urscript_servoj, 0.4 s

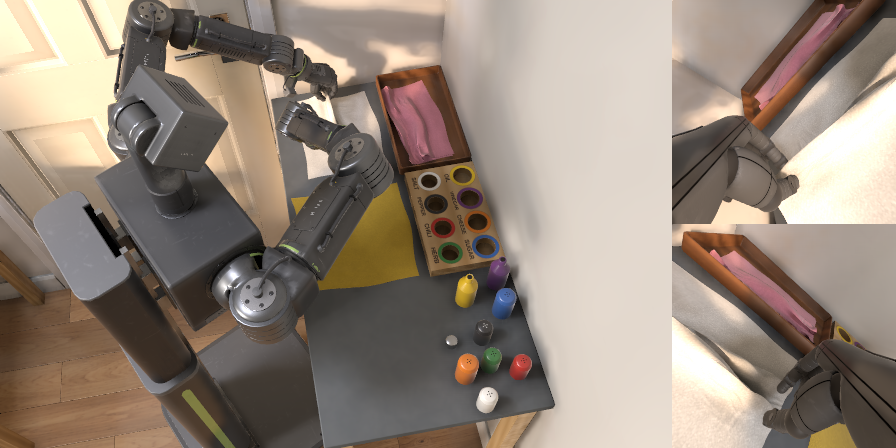R joints 93 -18 -119 77 67 -81 131, 471 147 38, 1 5 -100, 89 -46 -1, 11, tips 12 24 105, 13 58 106, 6 36 63, -8 33 55, -18 33 50. L joints 97 64 -124 98 69 -27 21, 551 324 37, 4 8 -100, -91 42 0, 0, tips 13 -34 102, 14 -46 103, 6 -38 52, -8 -36 47, -18 -35 42. Torso joints 688. Base. Camera -51 -666 1311, 27 45 -85, 80 -59 -6
servoj([1.6209, -0.3177, -2.0694, 1.3414, 1.1742, -1.4210, 2.2852]) # right
rq_move(221) # right
set_thumb([0.012, 0.024, 0.105]) # right
set_index([0.013, 0.058, 0.106]) # right
set_middle([0.006, 0.036, 0.063]) # right
set_ring([-0.008, 0.033, 0.055]) # right
set_little([-0.018, 0.033, 0.050]) # right
servoj([1.7012, 1.1165, -2.1697, 1.7070, 1.2121, -0.4762, 0.3690]) # left
rq_move(255) # left
set_thumb([0.013, -0.034, 0.102]) # left
set_index([0.014, -0.046, 0.103]) # left
set_middle([0.006, -0.038, 0.052]) # left
set_ring([-0.008, -0.036, 0.047]) # left
set_little([-0.018, -0.035, 0.042]) # left
set_torso([0.688])
set_base([0.000, 0.000, 0.0000])

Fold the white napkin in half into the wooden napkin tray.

servoj([1.6143, -0.3650, -2.1009, 1.2426, 1.2199, -1.4121, 2.2307]) # right
rq_move(170) # right
set_thumb([0.012, 0.012, 0.105]) # right
set_index([0.012, 0.067, 0.106]) # right
servoj([1.7004, 1.1160, -2.1698, 1.7066, 1.2112, -0.4755, 0.3699]) # left
set_thumb([0.014, -0.041, 0.100]) # left
set_index([0.015, -0.039, 0.100]) # left
set_little([-0.018, -0.034, 0.043]) # left
set_base([0.000, 0.000, 0.0002])
